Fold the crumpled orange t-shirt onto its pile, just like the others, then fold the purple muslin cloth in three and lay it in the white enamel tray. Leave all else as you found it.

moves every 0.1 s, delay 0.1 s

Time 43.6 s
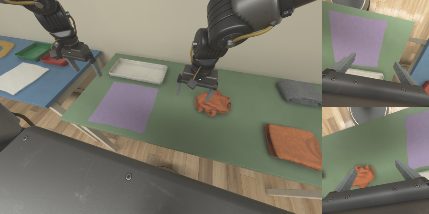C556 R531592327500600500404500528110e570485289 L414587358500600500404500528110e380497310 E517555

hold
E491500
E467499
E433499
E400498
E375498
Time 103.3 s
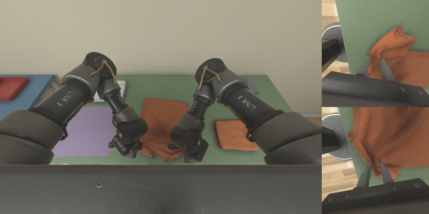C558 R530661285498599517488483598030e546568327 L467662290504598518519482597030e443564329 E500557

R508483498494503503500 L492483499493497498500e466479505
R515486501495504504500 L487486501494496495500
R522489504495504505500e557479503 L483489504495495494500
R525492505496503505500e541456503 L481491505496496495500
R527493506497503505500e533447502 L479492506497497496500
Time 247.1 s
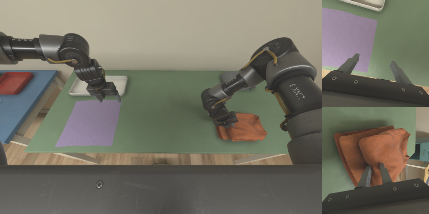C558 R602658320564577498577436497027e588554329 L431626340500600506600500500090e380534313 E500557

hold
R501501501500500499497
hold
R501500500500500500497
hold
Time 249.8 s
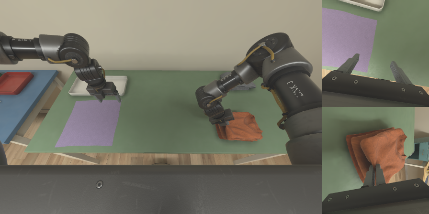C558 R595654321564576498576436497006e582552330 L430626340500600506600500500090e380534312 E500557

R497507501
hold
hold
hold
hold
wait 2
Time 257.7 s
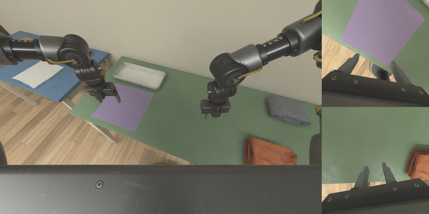C558 R561629318517598500598483497038e597523323 L430627340500600505600500500090e379535312 E500557

B500500585
B500500586
B500500587
B500500588
B500500590
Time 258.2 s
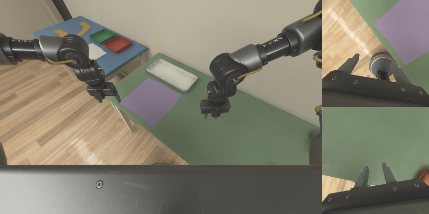C558 R561629318517598500598482497038e597524323 L430627340500600505600500500090e379535312 E500557

B500500587
B500500588
B500500585
B500500581
B500500578
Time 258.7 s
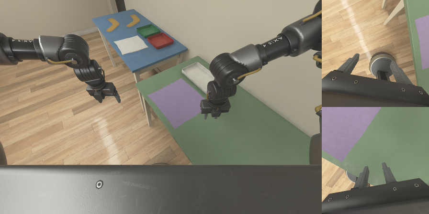C558 R561629318518598500598482497038e597524323 L430627340500600505600500500090e379535312 E500557

B500500575
B500500571
B500500566
B500500560
B500500555
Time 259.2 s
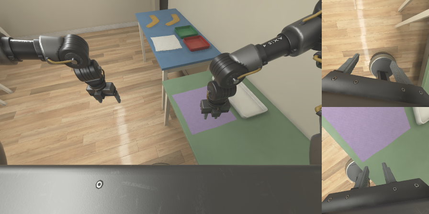C558 R561629318518598500598482497038e597524323 L430627340500600506600500500090e379535312 E500557

B500500548
B500500543
L501500500 B500500535
R501500499 B500500528
B500500521
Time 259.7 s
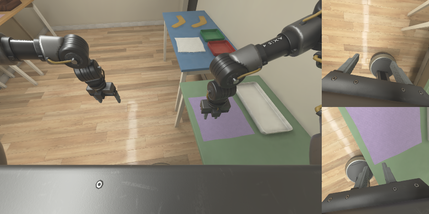C558 R561629318518598500598482497038e597524323 L430627340500600506600500500090e379535312 E500557

L501499500 B500500513
R501500500500501500500 L502499501 B500500506
B504500501
R501500500 B512500500
B522500499
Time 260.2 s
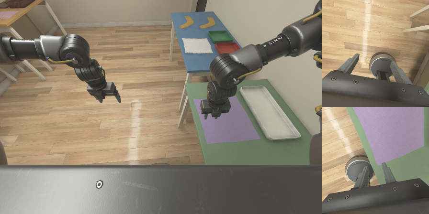C558 R562629318518598500598482496038e597524323 L431626341500600506600500500090e380535313 E500557

B531500499
B539500499
B547500500
B555500500
B560500500
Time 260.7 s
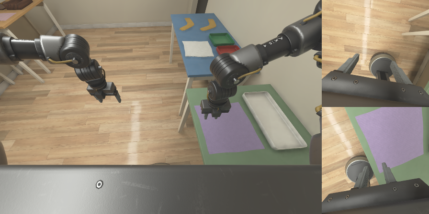C558 R562629318518598500598482496038e597524323 L431626341500600506600500500090e380535313 E500557

B565500500
B569500500
B571500500
B572500500
B572500500
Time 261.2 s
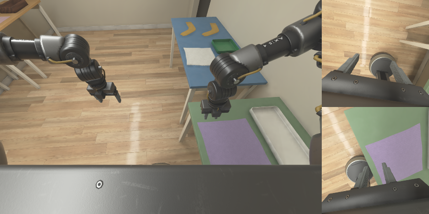C558 R562629318518598499598482496038e597524323 L430626340500600506600500500090e380535313 E500557

B572500500
B569500500
B564500500
B559500500
B554500500
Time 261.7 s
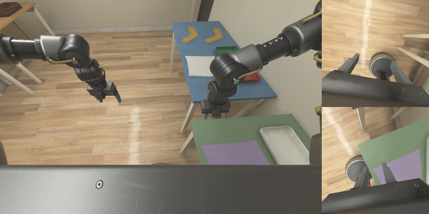C558 R562629318518598499598482496038e597524322 L430627340500600505600500500090e380535312 E500557

B546500500
B537500500
B529500500
B520500500
B510500500
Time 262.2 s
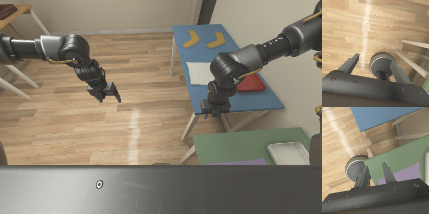C558 R562629318518598499598482496038e597524322 L430627340500600505600500500090e380535312 E500557

B502500498
B499500493
B499500485
B500500477
R501501501 B500500469
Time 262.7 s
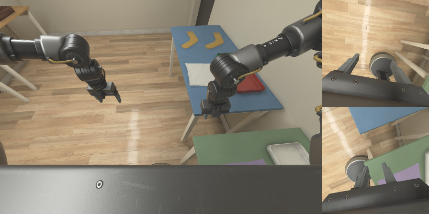C558 R562629318518598500598482496038e597524324 L431626341500600506600500500090e380535313 E500557

B501500463
R501500499 L501500500 B500500456
L501499499 B500500450
R501499499 B500500443
B500500438
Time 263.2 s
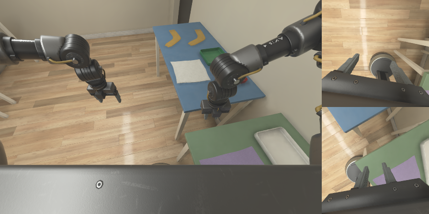C558 R562629318518598499598482496038e597524323 L431627341500600505600500500090e380535312 E500557

L502500501 B500500434
R501501500 B500500429
B500500423
R501500499 B500500420
B500500417
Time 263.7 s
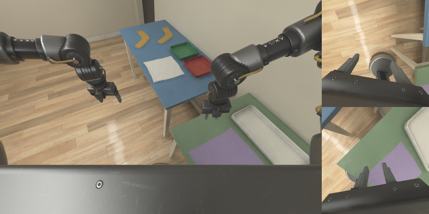C558 R562629318518598499598482496038e598524323 L431627341500600505600500500090e380535313 E500557

B500500416
L500500500 B500500413
B500500413
B500500411
B500500411
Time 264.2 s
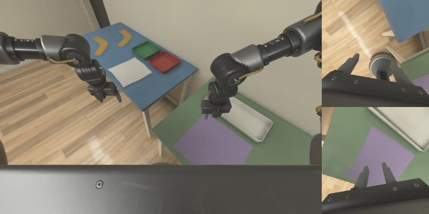C558 R562629318518598499598482496038e598524323 L431627341500600505600500500090e380535313 E500557

B500500413
B500500415
B500500416
B500500420
B500500423
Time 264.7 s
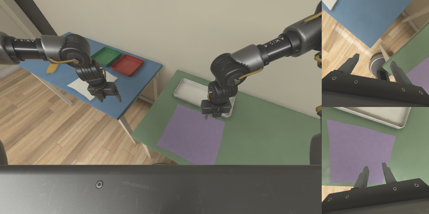C558 R562629318517598499598483496038e598524323 L431627341500600505600500500090e380535313 E500557

B500500427
B500500432
L499500499 B500500437
B500500442
B500500450
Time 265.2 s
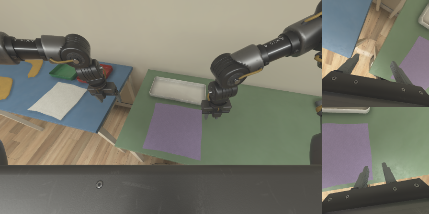C558 R562629318517598499598483496038e597524323 L431626341500600505600500500090e380535313 E500557

B500500455
R499500500 B500500461
R499500500 B500500469
L499500499 B500500476
R499499500 B500500484
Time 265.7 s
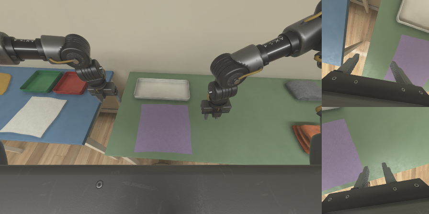C558 R562629318517598499598483496038e597524323 L431626341500600505600500500090e380535313 E500557

R498499500 L498500499 B500500491
hold
hold
R500500500
hold
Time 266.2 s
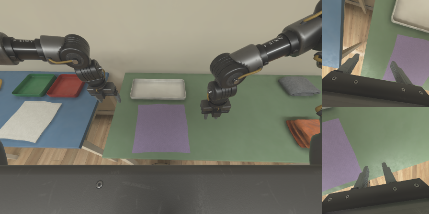C558 R562629318518598500598482496038e597524323 L430627340500600505600500500090e380535313 E500557

hold
R498500497500504501503 L502500496500496500460
R496500494501508501500 L504500492500492500460
R494501490501511502500 L508501486499488500460e505496503
R492502488501514502500 L510502483499485499460e509493504
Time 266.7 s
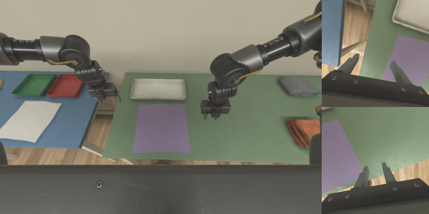C558 R561629317517599499598483491041e597524323 L431627339500600506600500505084e380535313 E500557

R492504487501516502500 L511503482499483499470e508494504
R492505487502516502500 L510504482499483500500
R491506487502516503500 L510506482499483500500
R490506488501516503500 L511507481499483500500
R491507488501516503500 L512508480499483499500
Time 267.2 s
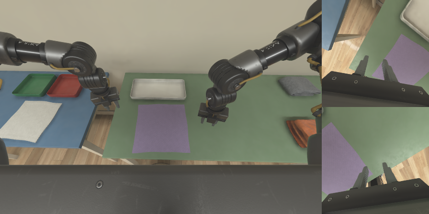C558 R557631310512599498593488464041e596527324 L436628330499600504594499533040e384534315 E500557

R491508488501516502500 L512508481499484499500
R491509488502516502500 L511508481499484499500
R490509489502516502500 L511509480499483500500
R490510489501515503500 L512510480499483500500
R490511489501515503500e491511504 L512511481499483500500
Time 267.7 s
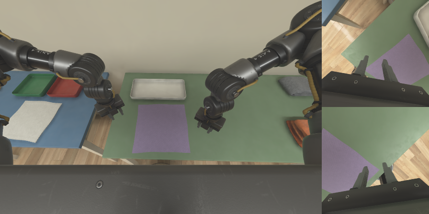C558 R552636304507600498579493439041e593532326 L443633320499600502580499560040e388538318 E500557

R490512488501516503500 L512512480499483499500
R490511489502516502500 L512512480499483499500
R489511489502516502500 L512512479499483499500
R489512489501516502500 L512512480499483500500e520511509
R490513490501516502500 L513514479499483500500e523511509
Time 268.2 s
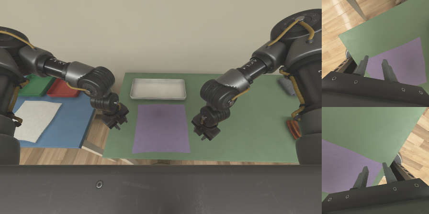C558 R547641299502600499559498419041e587539329 L449639310500600501558499581040e396544323 E500557

R491514490501516502500 L514515479499483500500e523516508
R490517489501516501500 L514518479500483500500e524521508
R489519490500517500500 L513520479500483500500
R489520490500516500500e485527502 L513523479500484500500
R489522490500516500500e490535499 L513526478500483500500
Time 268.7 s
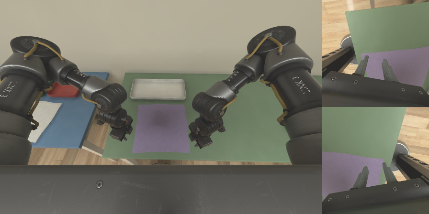C558 R541650293500600500533500405041e578549331 L456647299500600500531500595040e408553327 E500557

R490524490500516500500 L514528478500483500500
R490524490500516500500 L515527478500484500500
R492520492500513500500 L511522482500487500500
R493514495500509500500 L507516487500491500500
R496507497500505500500 L503509494500495500500
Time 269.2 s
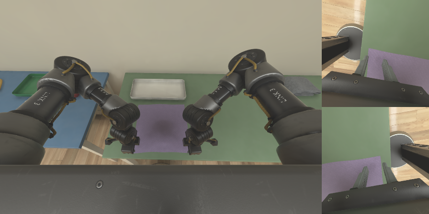C558 R536661288500600500505500400041e572564330 L463661288500600500503500600040e421570327 E500557

L502503498
hold
hold
hold
hold
R500503500 L500503500
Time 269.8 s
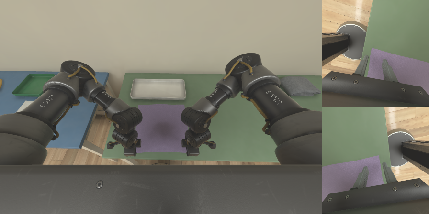C558 R535663288500600500501500400041e571566329 L464663287500600500499500600040e423572326 E500557

R500507500e509513497 L500507500
R500511500e512521494 L500512499
R500514500e510521493 L500514500
R500516500e507516495 L500515500
R500515500 L499515500
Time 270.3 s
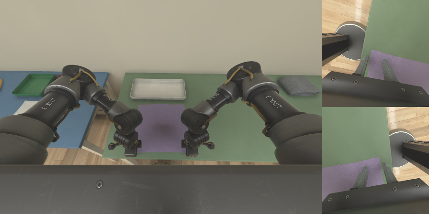C558 R535668288500600500501500400041e575573327 L464668287500600500499500600040e422576325 E500557

R500512500 L499512499
R500508500 L500508500
L500505500
hold
hold
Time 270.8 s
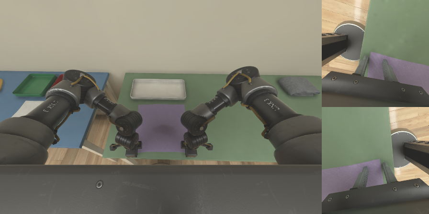C558 R535672289500600501501501400041e576577327 L464672288500600501499499600040e421580324 E500557

R500503500499500500497 L500503500499500499497
R500502500499500500496 L500502500
hold
R500502500 L500502500498500500497
R500502500499500501497
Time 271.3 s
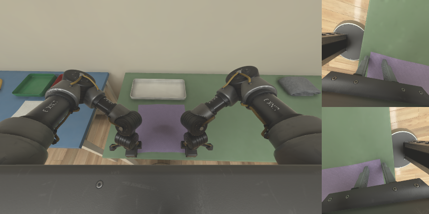C558 R535672288500600501501501400037e576577326 L464672287500600501499499600034e420580324 E500557

L500502500499500500497
R500502500499500500497 L500502501
R500502501 L500502501499500500497
R500502501499500500497
L500502500499500500497
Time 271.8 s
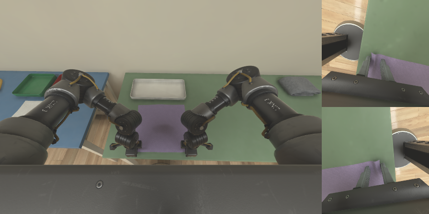C558 R535672289500600501501501400028e576577326 L464672288500600500499500600028e420579324 E500557

R500502500499500500497 L500502501
R500502501 L500502501500500500497
R500502500499500500497
R500502501 L500502500499500500497
R500502500499500500497 L500502501
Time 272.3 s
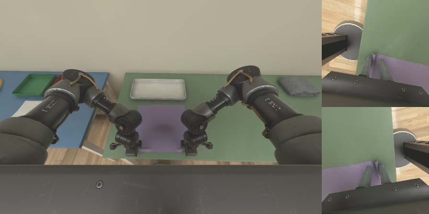C558 R535672289500600500501500400023e577576326 L464672288500600501499499600019e420579324 E500557

R500502501 L500502501499500500497
R500502500500500500497
L500502500500500500497
R500502499499500501497
L500502499500500500497
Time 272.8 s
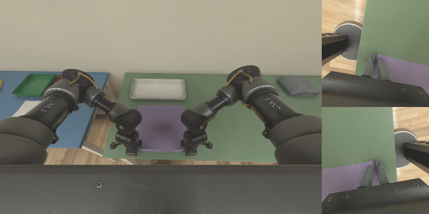C558 R535672290500600501501501400014e577576326 L464672289500600500499500600013e420579324 E500557

R500502499499500500497
L500502499499500500497
R500502499500500500497
L500502500499500499497
R500502499500501500497
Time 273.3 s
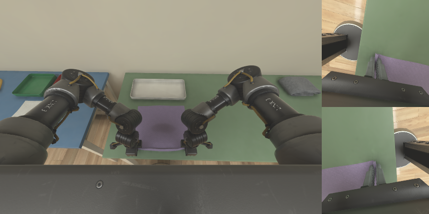C558 R535672290500600501502501400007e577576326 L464672288500600500499500600002e420579324 E500557

hold
R500502500499500500500
hold
hold
R500496501499500500500 L500496501499500500500
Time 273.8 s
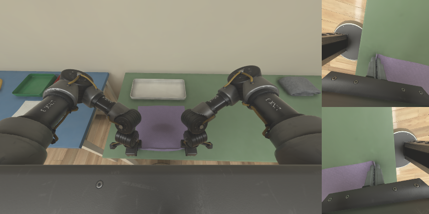C558 R535672289500600500501500400002e577576326 L464672289500600500499500600002e419579324 E500557

R500491501497500500500 L500490502498500500500
R500484503496500500500 L501484503496499500500
R500481505495500500500 L500481505495499500500
R500481508494500500500 L500481507494500500500
R500483510494500500500 L500483510494500500500
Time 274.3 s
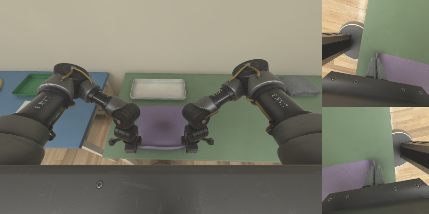C558 R535665291500600494501494400002e579571327 L464665290500600494498506600002e417574325 E500557

R500485513494500500500 L500485513493500500500e490479503
R500486516493500500500 L500486517493500500500
R500487519492500500500 L500487519493500500500
R501489520493500500500 L500489520493500500500
R501493521493500500500 L499493520493500500500
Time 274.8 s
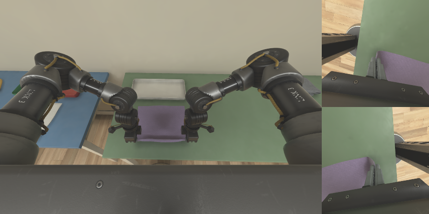C558 R535657299500598482501482402002e585561328 L464657298500598482499518598002e412563326 E500557

R500496521493500500500 L499496521493500500500
R500500520493500500500e499494501 L500500520493500500500
R500503520493501500500 L500503520493500500500
R500506520494500500500 L500506520493500500500
R500508520494500500500 L499508520494500500500
